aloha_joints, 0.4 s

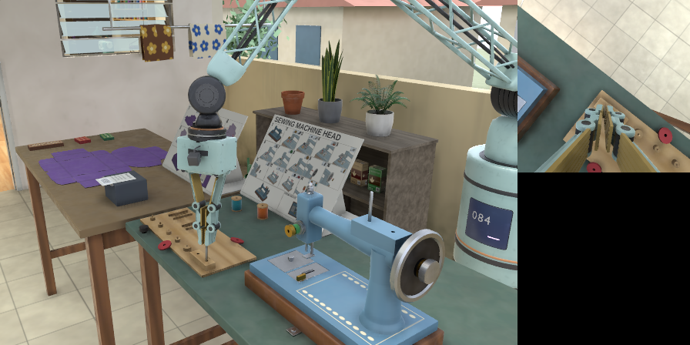R joints 22 51 91 10 35 120, 853 -304 92, 9 7 -99, 50 -87 -2, 4. Torso joints 164. Base. Camera 1348 634 610, -54 -78 -32, -82 57 -1
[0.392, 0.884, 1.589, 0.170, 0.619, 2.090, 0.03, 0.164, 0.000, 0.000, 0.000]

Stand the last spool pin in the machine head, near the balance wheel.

[0.365, 0.799, 1.589, 0.140, 0.702, 2.149, 0.00, 0.164, 0.000, 0.000, 0.000]
